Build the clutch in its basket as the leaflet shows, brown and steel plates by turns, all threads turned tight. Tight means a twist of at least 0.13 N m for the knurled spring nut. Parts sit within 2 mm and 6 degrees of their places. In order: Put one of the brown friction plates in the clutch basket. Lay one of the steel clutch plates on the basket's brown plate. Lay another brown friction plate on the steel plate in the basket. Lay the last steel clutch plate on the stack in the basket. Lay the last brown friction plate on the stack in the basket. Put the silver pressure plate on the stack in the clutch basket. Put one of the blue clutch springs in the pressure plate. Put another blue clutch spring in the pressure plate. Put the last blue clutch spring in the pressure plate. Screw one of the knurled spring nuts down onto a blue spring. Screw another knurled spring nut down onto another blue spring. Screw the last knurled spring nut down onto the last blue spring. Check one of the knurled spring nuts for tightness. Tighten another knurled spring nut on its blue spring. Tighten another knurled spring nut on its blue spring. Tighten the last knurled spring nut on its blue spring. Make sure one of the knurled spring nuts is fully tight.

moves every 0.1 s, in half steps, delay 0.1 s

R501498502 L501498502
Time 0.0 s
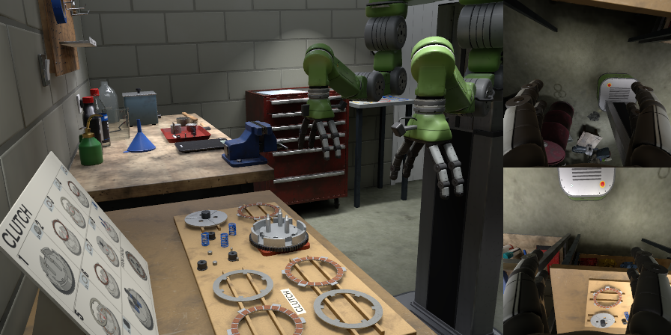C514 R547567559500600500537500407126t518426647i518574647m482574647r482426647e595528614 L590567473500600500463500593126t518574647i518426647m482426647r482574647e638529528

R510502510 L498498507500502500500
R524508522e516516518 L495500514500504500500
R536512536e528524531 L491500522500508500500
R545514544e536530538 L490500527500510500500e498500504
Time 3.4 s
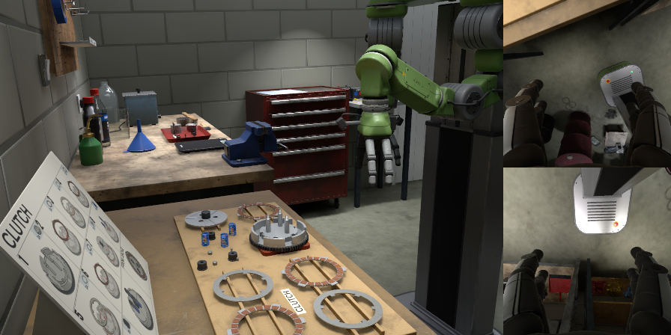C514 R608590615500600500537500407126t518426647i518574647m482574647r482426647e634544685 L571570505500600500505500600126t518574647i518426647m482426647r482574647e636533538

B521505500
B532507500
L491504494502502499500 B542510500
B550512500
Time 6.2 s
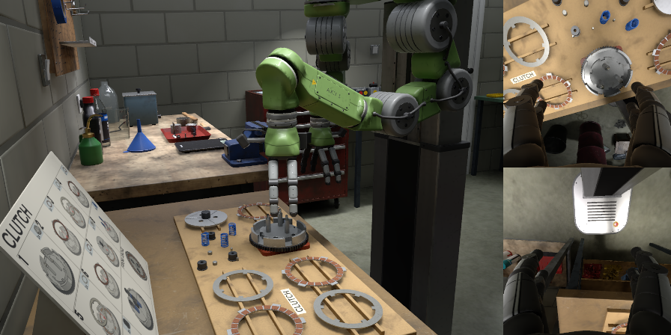C514 R550590574500600500537500407126t518426647i518574647m482574647r482426647e576544644 L514570463500600500509500600126t518574647i518426647m482426647r482574647e578533497

L528530440500576500500
L531538435500586500500e500536480
Re499502498 L530542436500588500500e501532482
L527544438498588501500e501526482
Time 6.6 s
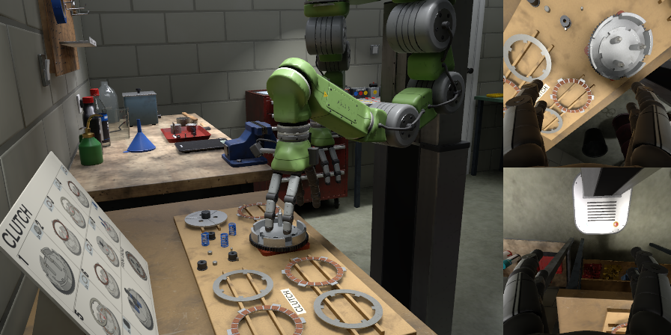C514 R550590574500600500537500407126t518426647i518574647m482574647r482426647e576544644 L519575452500600500556500583126t518574647i518426647m482426647r482574647e578540494

Re500500500 L525546439498588501500e501524482
L524548445498586501500e501518482
Re500498500 L521546450498582501500e501520484
L516540464497564500500
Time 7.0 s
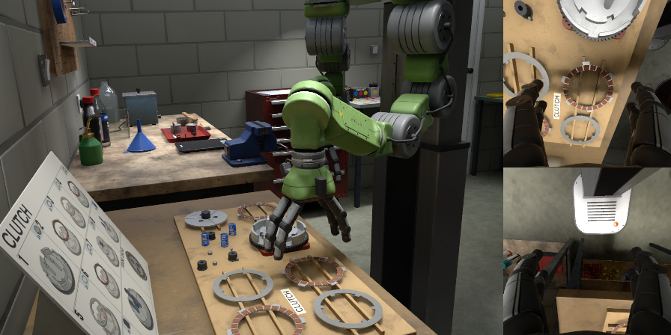C514 R550590574500600500537500407126t518426647i518574647m482574647r482426647e576545644 L524585440500600501594500535126t518574647i518426647m482426647r482574647e578544490

L509530476497544500500
L506518491500522500500
hold
hold
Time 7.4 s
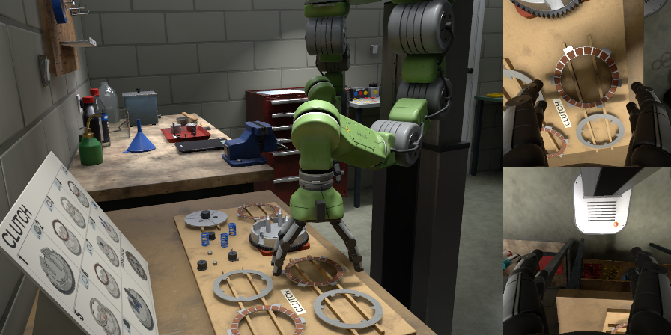C514 R550590574500600500537500407126t518426647i518574647m482574647r482426647e576545644 L526592434500600500600500502126t518574647i518426647m482426647r482574647e578548487

hold
hold
hold
L500512500t500498501i500503501m500503501r500498501
L497522500t500497501i500504502m500504502r500496502
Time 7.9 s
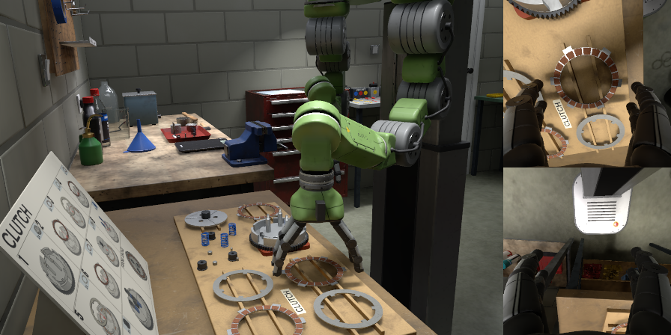C514 R550590574500600500537500407126t518426647i518574647m482574647r482426647e576545644 L526592434500600500600500502126t518574647i518426647m482426647r482574647e578548488

L497524500t500499501i500502501m500502501r500498501
L500518500t500499500i500503501m500503501r500497501
L501512502t500499500
hold
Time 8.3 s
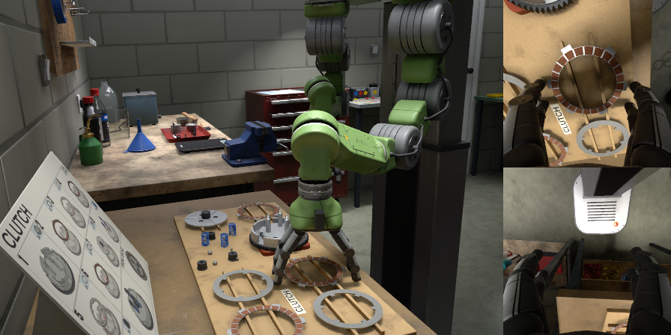C514 R550590574500600500537500407126t518426647i518574647m482574647r482426647e576545644 L526596434500600501600500502126t518572648i518429648m482429648r482571648e578550488

Lr500499500
Lt500498499i500501498m500501498r500499498
Lt500497499
Lt500496499i500501498m500501498r500499498
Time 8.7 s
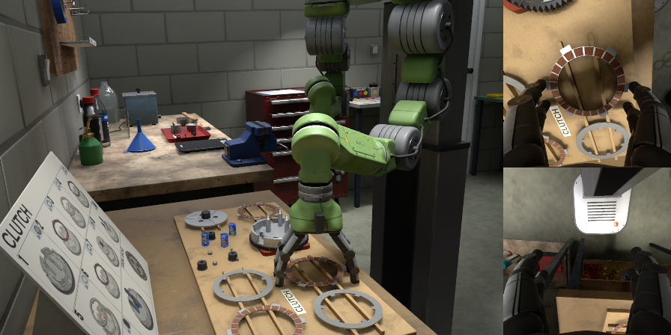C514 R550590574500600500537500407126t518426647i518574647m482574647r482426647e576545644 L526597434500600500600500502122t518570647i518432648m482432648r482568648e578551488

Lt500496499i500503499m500503499r500497499
Lt500499501i500504501m500503501r500497501
Li500504502
Lt500496501i500506502m500504501r500496501
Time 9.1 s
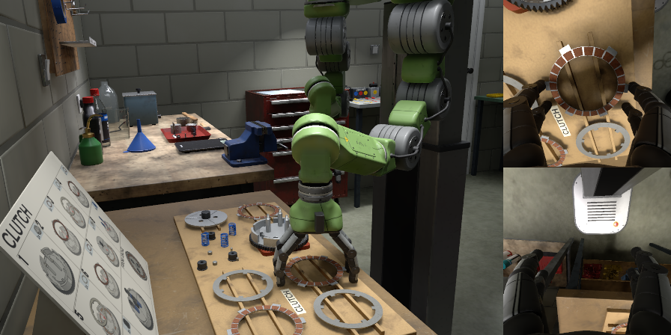C514 R550590574500600500537500407126t518426647i518574647m482574647r482426647e576545644 L526597434500600500600500502120t518568646i518432646m482434647r482566647e578551488

Li500505501
hold
hold
Lt500497501
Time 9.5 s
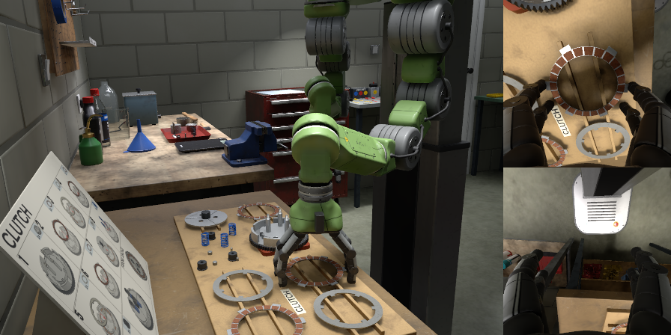C514 R550590574500600500537500407126t518426647i518574647m482574647r482426647e576545644 L526597434500600500600500502118t518567646i518433646m482438647r482562647e578551488

L501494502
L501474504
L497450512499502498500
L486422532499506498500
L477404557500510500500
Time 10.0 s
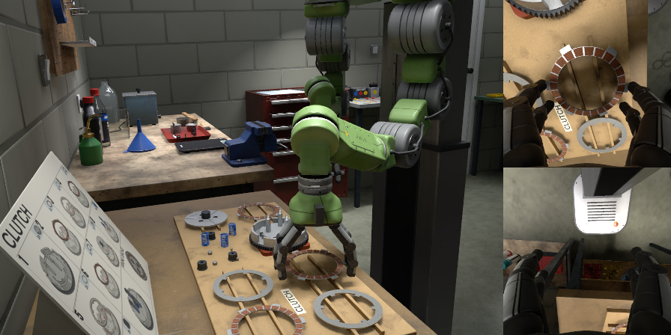C514 R550590574500600500537500407126t518426647i518574647m482574647r482426647e576545644 L526592435500600500600500501119t518568646i518433646m482438647r482562647e578548488

L470402577501514502500
L465410590500516500500
L460430601502518499500
L456456606502518499500
